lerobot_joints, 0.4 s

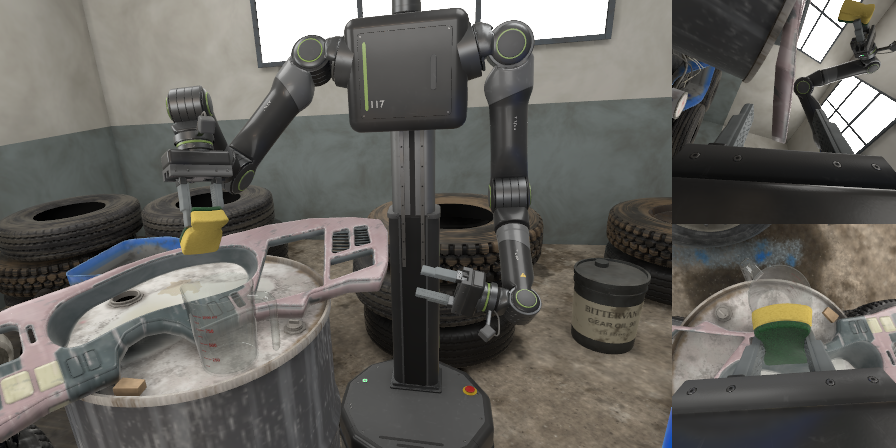R joints 30 33 102 44 -105 147, 584 -320 1117, 37 17 -91, 75 -63 19, 44. L joints 3 3 52 -78 99 -9, 348 51 892, -3 -98 21, 42 18 89, 70. Torso joints 877. Camera 1241 94 1343, -92 -24 -32, -23 97 -7
{"right_j1.pos": 30.2, "right_j2.pos": 33.1, "right_j3.pos": 102.2, "right_j4.pos": 43.5, "right_j5.pos": -104.6, "right_j6.pos": 146.6, "right_grip.pos": 40, "left_j1.pos": 3.5, "left_j2.pos": 2.5, "left_j3.pos": 52.5, "left_j4.pos": -78.2, "left_j5.pos": 98.9, "left_j6.pos": -9.1, "left_grip.pos": 64, "t1.pos": 876.6}

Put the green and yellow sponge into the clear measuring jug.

{"right_j1.pos": 30.8, "right_j2.pos": 32.6, "right_j3.pos": 101.5, "right_j4.pos": 42.8, "right_j5.pos": -104.8, "right_j6.pos": 147.1, "right_grip.pos": 38, "left_j1.pos": 3.5, "left_j2.pos": 2.5, "left_j3.pos": 52.4, "left_j4.pos": -78.2, "left_j5.pos": 98.9, "left_j6.pos": -9.1, "left_grip.pos": 64, "t1.pos": 876.6}
